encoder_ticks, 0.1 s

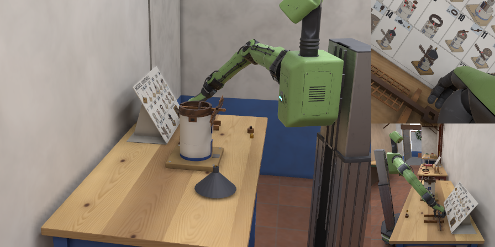R joints -55 94 57 22 109, 348 -704 838, 0 1 -100, 95 -31 0, 42, tips 15 18 125, 24 75 125, 7 76 125, -10 41 66. Torso joints 676. Base. Camera 655 1597 1643, -11 -94 -34, -99 12 0
1422,3118,2700,2299,3288,42,15,18,125,24,75,125,7,76,125,-10,41,66,676,0,0,2048

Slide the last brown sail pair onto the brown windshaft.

1422,3117,2702,2295,3287,42,15,19,125,24,75,125,7,76,125,-10,40,66,676,0,0,2048
